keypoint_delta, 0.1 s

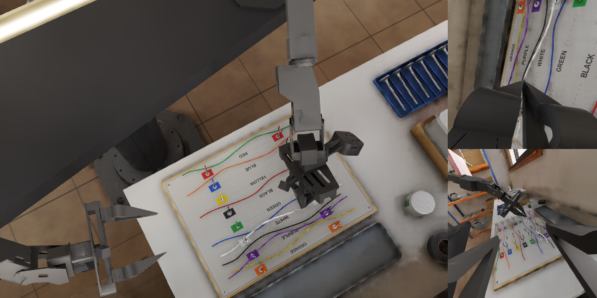R -125 709 72, 93 25 26, 26 2 -97, 66. L 154 825 146, 10 84 -53, -38 53 76, 1. Camera 1692, -1 95 30, 100 1 0

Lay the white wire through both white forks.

R500500500500500500500501500 L500500500494505508502495493
